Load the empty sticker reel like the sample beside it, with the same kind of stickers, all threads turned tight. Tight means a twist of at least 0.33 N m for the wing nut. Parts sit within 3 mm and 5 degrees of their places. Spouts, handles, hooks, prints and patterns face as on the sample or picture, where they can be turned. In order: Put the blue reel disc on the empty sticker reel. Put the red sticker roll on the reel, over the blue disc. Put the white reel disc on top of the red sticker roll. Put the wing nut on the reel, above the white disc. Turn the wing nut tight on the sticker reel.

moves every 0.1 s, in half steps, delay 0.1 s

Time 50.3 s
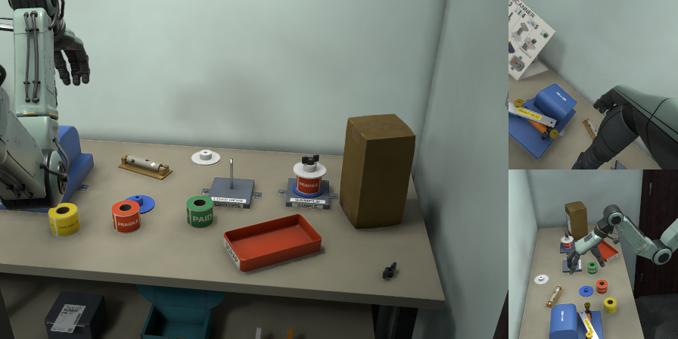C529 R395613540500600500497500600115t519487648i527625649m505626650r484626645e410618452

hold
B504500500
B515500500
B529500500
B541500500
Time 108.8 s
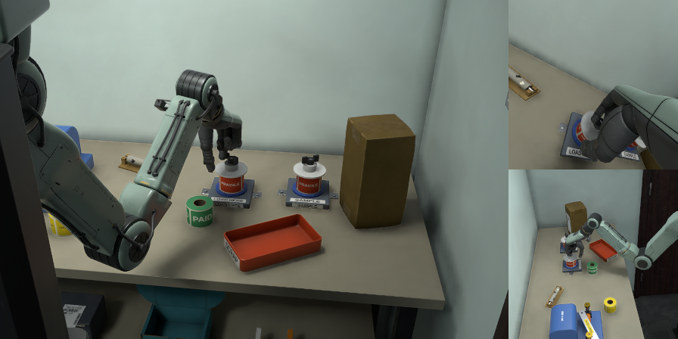C529 R481660552500600500537500593025t519524648i520585649m507552590r487548579e443651459

R530498510
R531500495i499503500
R531500487
R528500479i499503500
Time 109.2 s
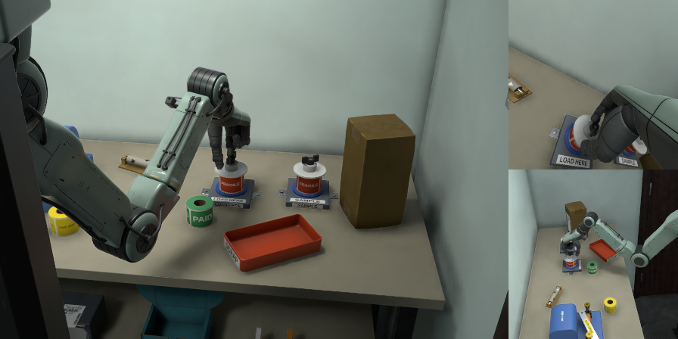C529 R487661553500600500537500593027t519524648i520588650m507552590r487548579e446650460

R521500478i499501500
R510500484
Ri499498499
hold
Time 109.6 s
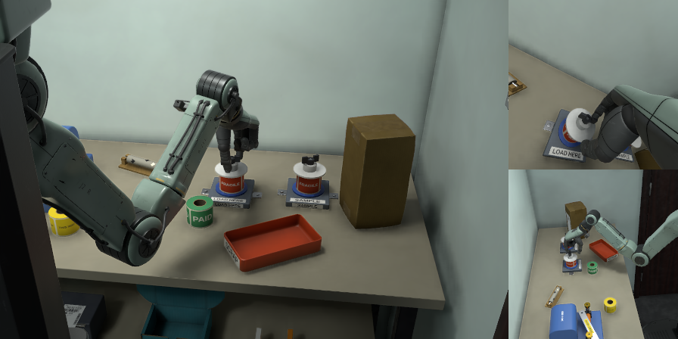C529 R490661550500600500537500593028t519524648i519591650m507552590r487548579e447651458

Ri499497499
Ri499497500
R502498495i500496500
R502498490
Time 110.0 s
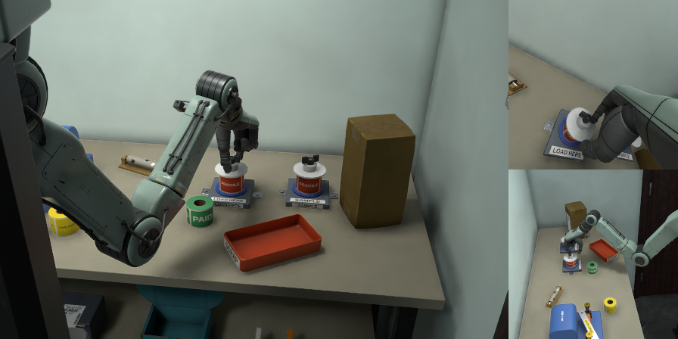C529 R490661550500600500537500593028t519524648i519591650m507552590r487548579e447651458

R501500488
R500500487i500495499
R498500487
R496500488
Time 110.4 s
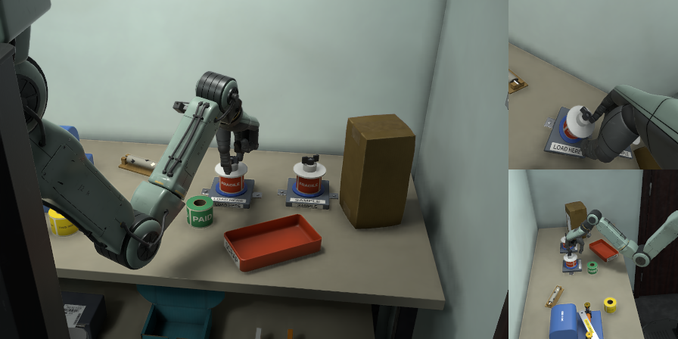C529 R490661547500600500537500593027t519524648i519589650m507552590r487548579e446652457

R496498488i500496500
R495498489
R493500490
R493500490
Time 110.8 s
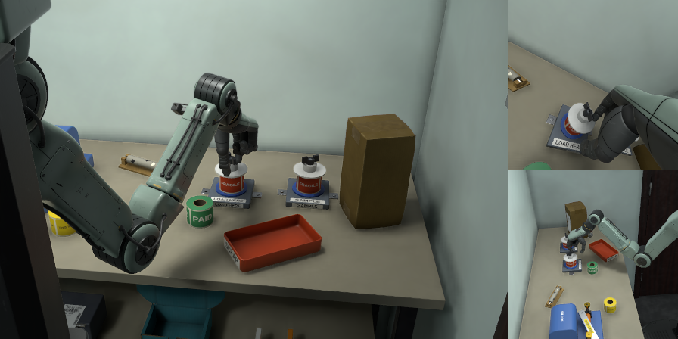C529 R490661545500600500537500593027t519524648i519589650m507552590r487548579e445653455

R491500491i500495500
R490500494
R491500496
R490500498
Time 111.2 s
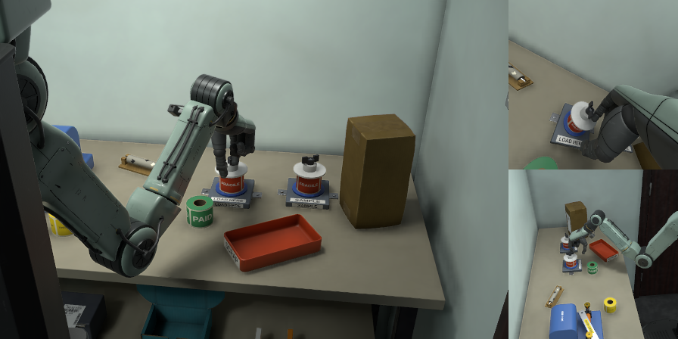C529 R488661544500600500537500593026t519524648i519587650m507552590r487548579e444654454

R489500501i501497499
R489498501i501498499
R490498503
R488500504
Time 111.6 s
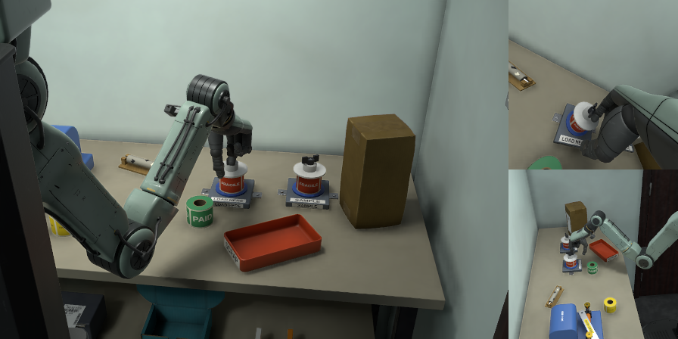C529 R486661544500600500537500593026t519524648i520586650m507552590r487548579e444654454

R488500504i499500500
R489500505i500501500
R489500505
R488500508i500502500
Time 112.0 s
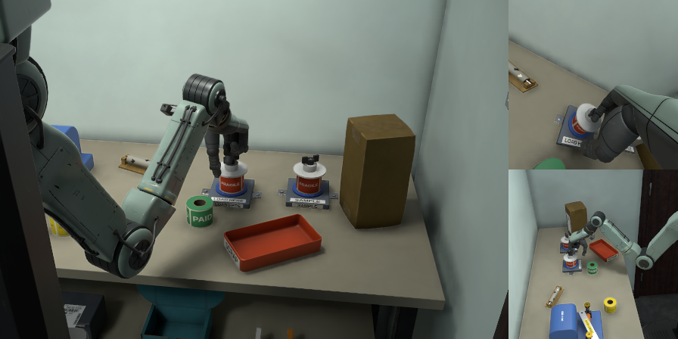C529 R484661544500600500537500593026t519524648i520586649m507552590r487548579e443654454

R488500508
R491500509i500503501
R493502508
R494502510i500503501
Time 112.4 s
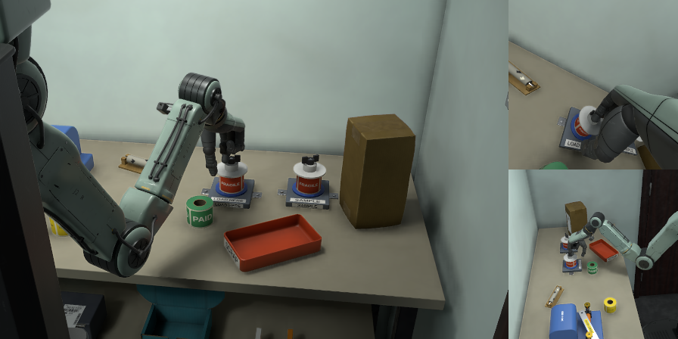C529 R482660546500600500537500593026t519524648i520587650m507552590r487548579e442654455

R495502512
R495500512i499503500
R496500511
R499500512
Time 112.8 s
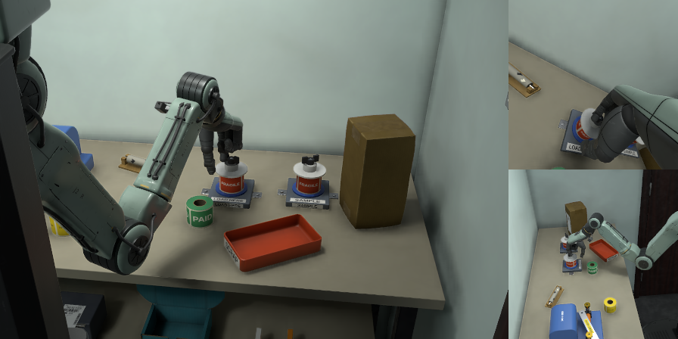C529 R481661548500600500537500593027t519524648i520588650m507552590r487548579e442653456

R500500513
R500500513
R501502511i500503500
R503502510i500504500
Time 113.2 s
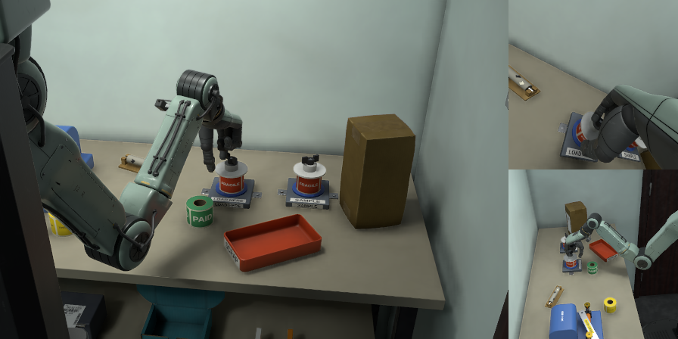C529 R480660551500600500537500593026t519524648i519587650m507552590r487548579e442652458

R505500511
R507500510
R509500509
R509500509i499504500
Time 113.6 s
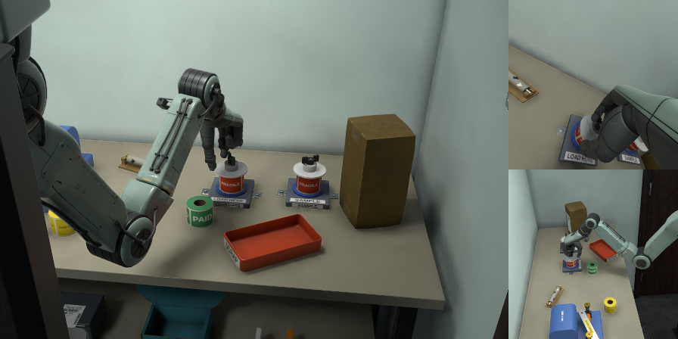C529 R481661553500600500537500593027t519524648i520588650m507552590r487548579e443651459

R509500509
R510502506
R511502504i498505501
R513500503
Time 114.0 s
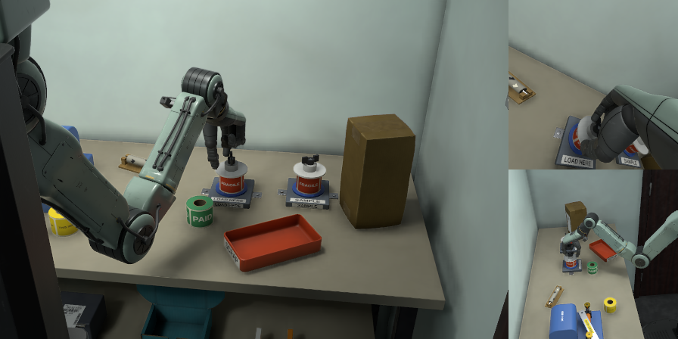C529 R483661554500600500537500593027t519524648i520588650m507552590r487548579e444651460

R513500500
R514500497
R514500497
R516500496
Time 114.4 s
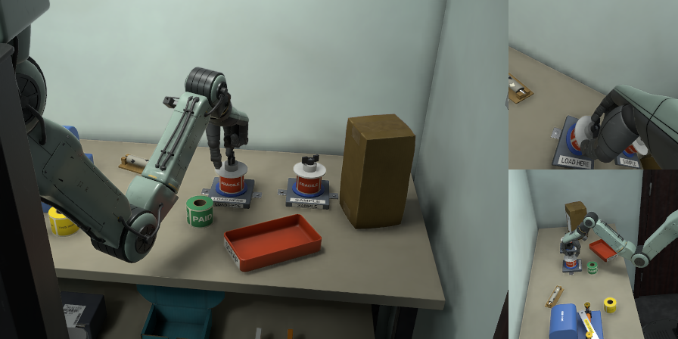C529 R484660554500600500536500593027t519524648i520588650m507552590r487548579e445650460

R517500494i497505500
R499500503
hold
hold
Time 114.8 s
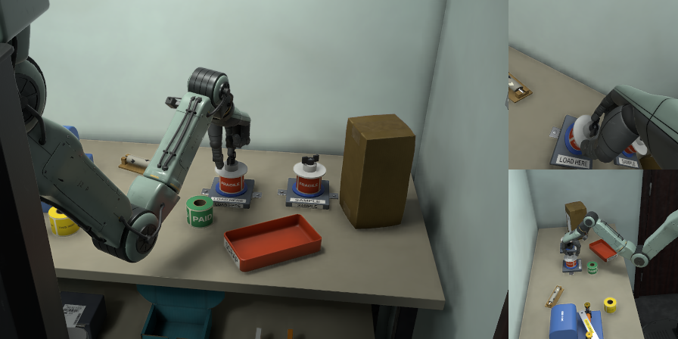C529 R485660554500600500536500593028t520524648i519591651m507552590r487548579e445650461

R501500497500500500500i498501499
Ri499500499
hold
R503500501500510500500i499498499
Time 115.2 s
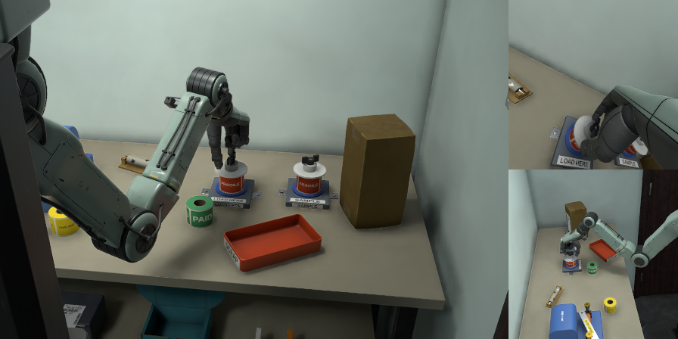C529 R485661554500600500536500593029t519524648i519592650m507552590r487548579e445650460

R501500502500524500500i499498500
R503500501499532498500i499498500
R506500499499534498500
R507500496500536500500i498498500
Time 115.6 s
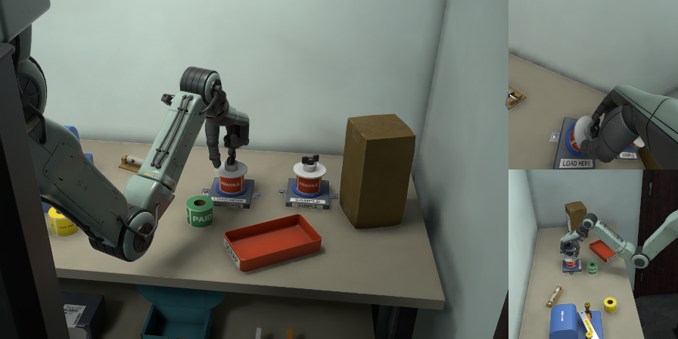C529 R484661555500600500551500586028t519524648i520590650m507552590r487548579e442650462

R507500496500538500500i498498500
R508500494499538498500
R508500494499538498500
R509500491497538499500i497497499
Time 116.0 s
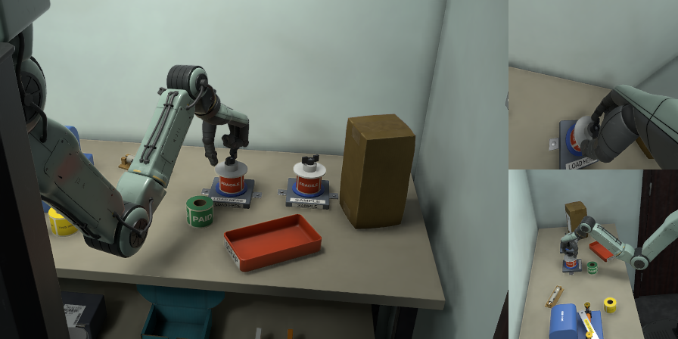C529 R484660556500600501571499570028t519524648i521590650m507552590r487548579e439650464

R510500488497538499500
R510500488499538498500i496497499
R509498487497540499500i495497499
R507498483497542499500i495497499
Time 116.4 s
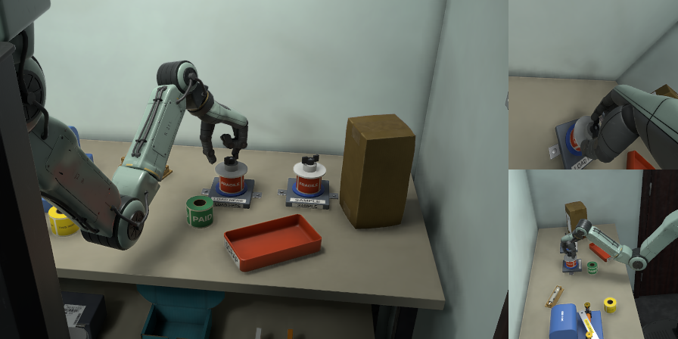C529 R484660557500600501587499550028t519524648i521590650m507552590r487548579e437648468

R507498483497542499500i495496499
R508498480497540499500i494495499
R506498477497542499500
R507498474497536499500
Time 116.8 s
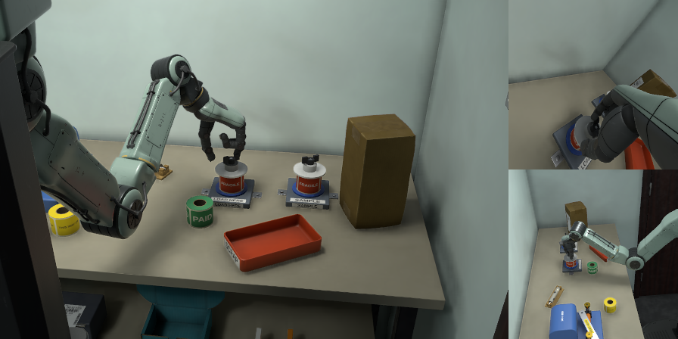C529 R484660558500600502596499527028t519524648i522590651m507552590r487548579e436645472

Ri494494498
Ri493494498
Ri493494498
R504498471
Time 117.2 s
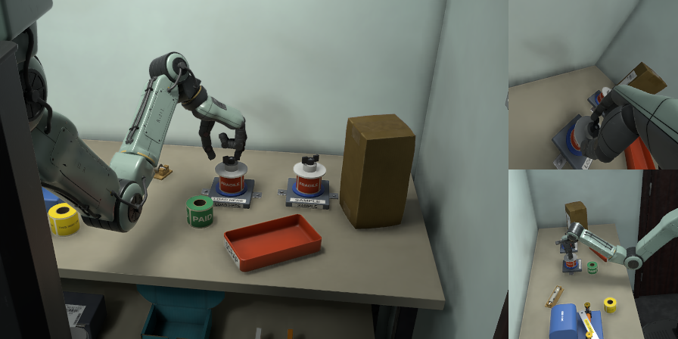C529 R484660559500600502598499519028t519524648i522590650m507552590r487548579e436644473

Ri492494498
Ri492493498
hold
Ri492492497
R504498476i491492497
R501500484
R496500493
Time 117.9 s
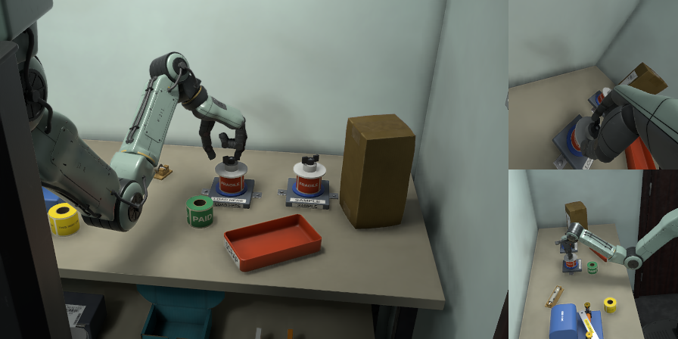C529 R485661560500600502598499519027t519524648i519589650m507552590r487548579e436644474

R493500499496510500500
R493490504
R494474505
R490458503t500496500i494502499
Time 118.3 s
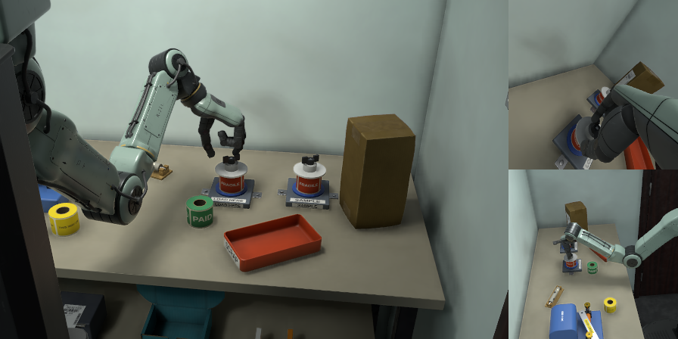C529 R484658560500600500599500515025t519524648i520585649m508552589r487548579e436641477

R484446499t500492500i498510500
R479436495t500489500i499514501
R478432491t500489500i500514501
R480440492t500489500i501512500
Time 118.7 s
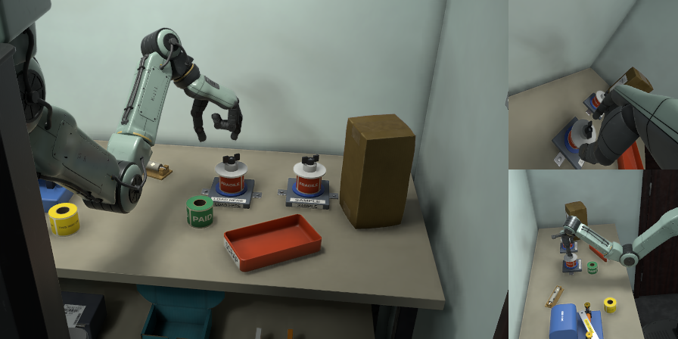C529 R479644559501600501599499514043t519513648i519599650m507552590r487548579e435637482

R486458494t500492500i501508500
R494476496t500495500
hold
hold
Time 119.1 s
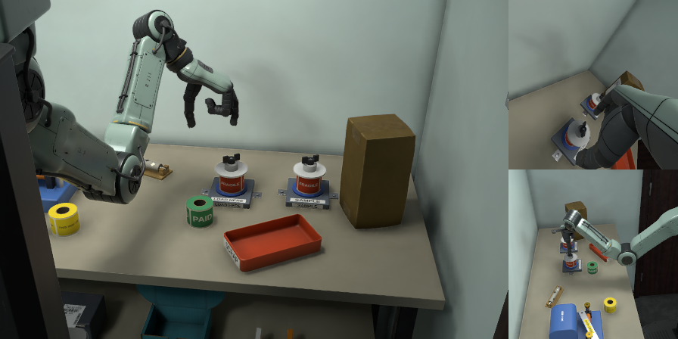C529 R477638558500600500599500514055t519505649i520607650m507552590r487548579e434635484

hold
hold
hold
hold
